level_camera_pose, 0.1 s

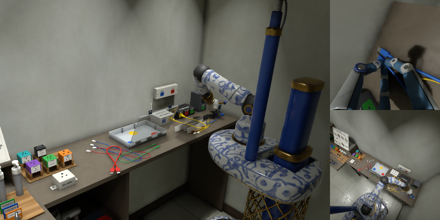R 414 740 1905, 51 73 46, -55 69 -47, 3, tips 0 -11 147, 9 3 147, -8 3 147. Base. Camera 1556, 2 36 93, 100 -5 0
R604685726551573546445569453003t500500500i500500500m500500500 B500500500

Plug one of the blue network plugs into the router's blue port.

R604685726551573546445569453000t500508497i492498495m508497495
